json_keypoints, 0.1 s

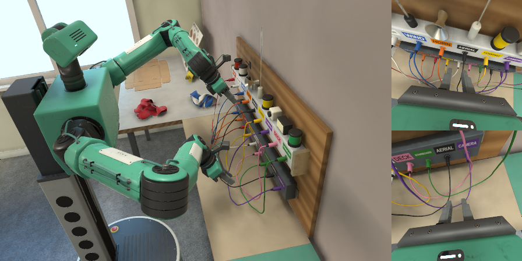R 543 -221 136, 58 1 -82, 3 -100 0, 24. L 622 26 329, 58 3 -82, 5 -100 0, 24. Base. Camera 378 -1018 913, 6 83 -56, 98 -15 -10
{"right": {"points": [473.4, -222.6, 233.7, 542.2, -199.2, 135.8, 543.3, -242.8, 135.9]}, "left": {"points": [552.2, 21.5, 426.7, 622.7, 3.3, 328.7, 620.3, 47.7, 328.8]}, "base": [0.0, 0.0, 0.000]}

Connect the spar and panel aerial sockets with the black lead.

{"right": {"points": [469.5, -221.9, 233.8, 538.0, -198.6, 135.6, 539.1, -242.2, 135.7]}, "left": {"points": [552.8, 21.6, 425.8, 623.1, 3.5, 327.7, 620.7, 47.9, 327.8]}, "base": [0.2, 0.0, 0.000]}
